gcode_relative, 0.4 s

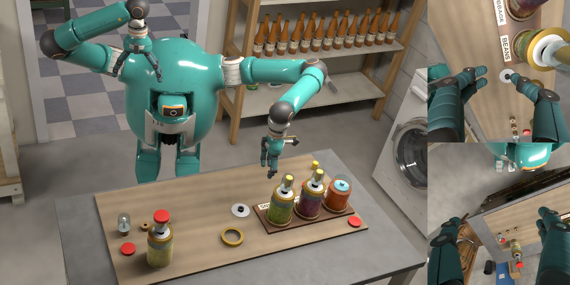R 282 -114 397, 0 0 -100, 0 100 0, 126, tips 0 -75 146, 12 74 147, -12 74 147. L 462 342 180, -1 1 -100, 100 9 -1, 39, tips 0 29 146, 12 -27 147, -12 -27 147. Base. Camera 1677 14 1259, -77 8 -63, 3 99 10

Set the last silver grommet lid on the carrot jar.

T2 G91 G1 X28.0 Y-50.6 Z-75.7 A-0.5 B-0.3 C3.5 S38.8
